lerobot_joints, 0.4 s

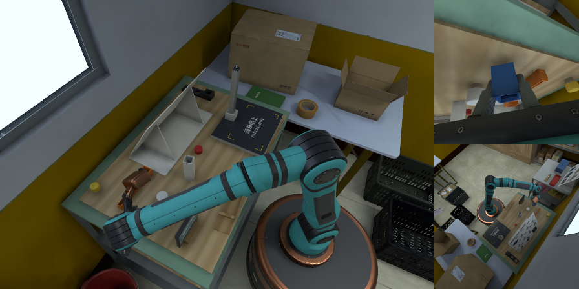R joints -40 16 97 -36 74 109, 693 367 57, 32 -47 -82, 83 56 0, 35. Base. Camera 297 618 959, 25 -58 -78, -90 -43 4
{"j1.pos": -40.1, "j2.pos": 16.0, "j3.pos": 97.2, "j4.pos": -36.1, "j5.pos": 74.3, "j6.pos": 108.6, "grip.pos": 32, "forward.pos": 0.0, "left.pos": 0.0, "turn_left.pos": 0.0}

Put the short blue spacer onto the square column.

{"j1.pos": -36.7, "j2.pos": 7.4, "j3.pos": 101.2, "j4.pos": -39.5, "j5.pos": 72.6, "j6.pos": 98.4, "grip.pos": 23, "forward.pos": 0.2, "left.pos": 0.2, "turn_left.pos": 0.0}
